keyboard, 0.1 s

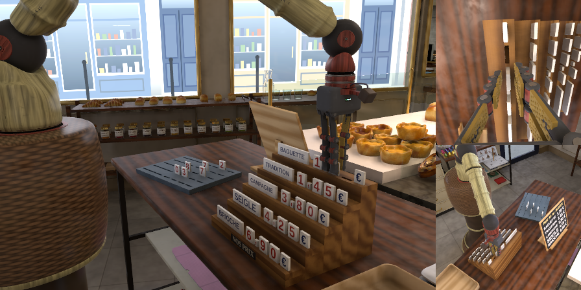R 268 268 841, 1 100 1, -88 1 -48, 21. Base. Camera 473, -1 25 97, 100 2 0

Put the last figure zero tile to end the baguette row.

> d1 r6
